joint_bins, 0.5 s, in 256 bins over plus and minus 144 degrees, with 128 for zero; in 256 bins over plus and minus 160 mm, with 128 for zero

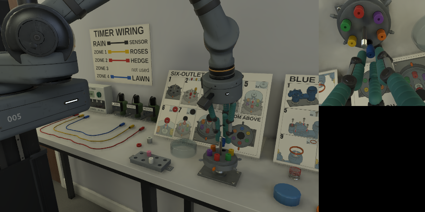R joints -11 -39 46 104 19 24 -98, 454 394 108, 0 25 -97, -87 -48 -12, 19. Torso joints 825. Base. Camera 614 -211 388, -52 81 -28, 85 53 -4

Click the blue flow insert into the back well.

128 128 130 127 128 127 128 35 128 128 128 128
